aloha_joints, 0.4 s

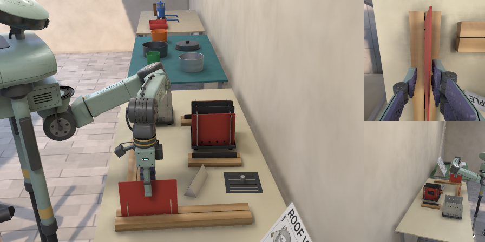R joints 12 109 77 112 -112 -94 -99, 362 -410 132, -1 0 -100, 46 89 -1, 23. Torso joints 616. Base. Camera -16 -1260 805, 45 77 -45, 86 -51 -2
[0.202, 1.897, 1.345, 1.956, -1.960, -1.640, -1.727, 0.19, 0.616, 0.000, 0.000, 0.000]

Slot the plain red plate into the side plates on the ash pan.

[0.199, 1.889, 1.363, 1.968, -1.945, -1.622, -1.729, 0.17, 0.615, 0.000, 0.000, 0.000]
